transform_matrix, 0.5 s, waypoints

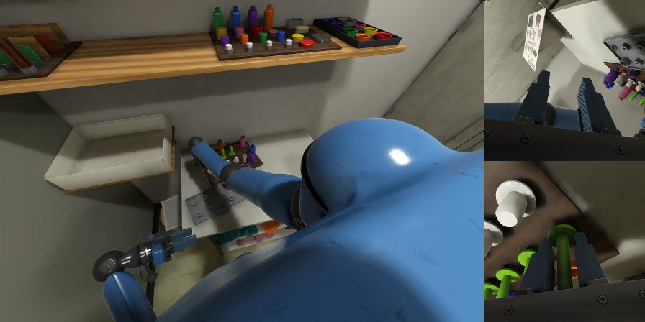R 705 -250 844, 19 -17 -97, 67 75 0, 27. L 311 10 1023, -17 -92 -36, 87 3 -50, 36. Base. Head -38 52. Camera 89 -46 1638, 48 -38 -79, -62 -78 0
right matrix: -0.721 0.666 0.190 0.705 0.643 0.746 -0.172 -0.250 -0.256 -0.002 -0.967 0.844; gripper: 0.027
left matrix: -0.470 0.865 -0.175 0.311 0.402 0.033 -0.915 0.010 -0.786 -0.500 -0.363 1.023; gripper: 0.036
base: 0.000 0.000 0.000
head: -0.669 0.913

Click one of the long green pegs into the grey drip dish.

right matrix: -0.721 0.666 0.192 0.704 0.644 0.746 -0.171 -0.251 -0.257 0.000 -0.966 0.842; gripper: 0.000
left matrix: -0.469 0.865 -0.177 0.311 0.404 0.033 -0.914 0.010 -0.785 -0.500 -0.365 1.023
